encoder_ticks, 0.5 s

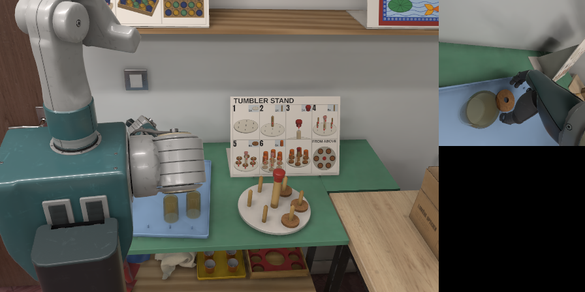R joints 51 3 -31 33 -11 -71 80, 707 -188 942, -3 -1 -100, 55 -84 -1, 74, tips 15 2 124, 24 91 125, 6 91 125, -10 40 66, -21 39 59. Torso joints 917. Base. Camera -535 -111 1867, 81 -18 -56, -19 -98 4
2625,2081,1694,2422,1917,1235,2955,74,15,2,124,24,91,125,6,91,125,-10,40,66,-21,39,59,917,0,0,2048

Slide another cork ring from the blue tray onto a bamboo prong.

2622,2082,1695,2423,1917,1238,2957,74,15,1,124,24,91,125,6,91,125,-10,41,66,-21,39,59,917,0,0,2048
